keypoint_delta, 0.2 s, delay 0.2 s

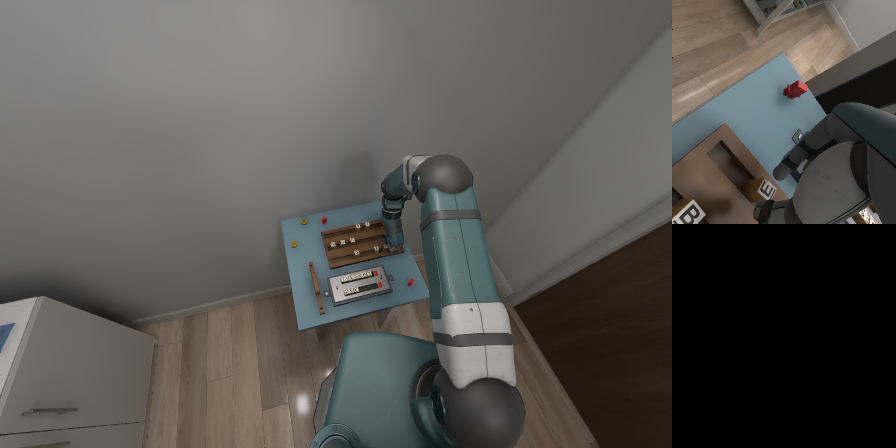R 185 847 479, -20 97 10, 29 16 -94, 12, tips 16 27 124, 16 66 126, 6 43 74. Base. Head 14 56. Camera 899, 0 83 56, 100 0 0

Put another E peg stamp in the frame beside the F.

R500514500502502492497499509t500506500i500492500m500500500
